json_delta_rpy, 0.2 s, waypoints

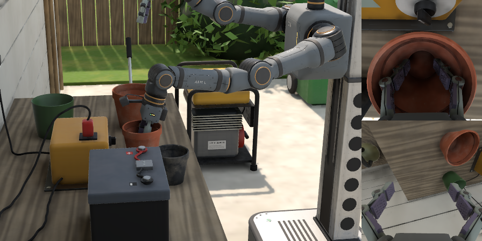R 683 -93 323, 26 15 -95, 17 97 19, 106. L 726 414 45, 30 1 -95, 3 -100 0, 63. Camera 818 2114 757, -12 -93 -35, -99 13 0

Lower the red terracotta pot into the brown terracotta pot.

{"right": {"position": {"x": -1.1, "y": -0.3, "z": 1.2}, "rotation": {"roll": 0.2, "pitch": 0.1, "yaw": 0.2}}, "left": {"position": {"x": -0.7, "y": -0.2, "z": 11.6}, "rotation": {"roll": -0.1, "pitch": -0.3, "yaw": 0.1}, "grip": 0.76}}
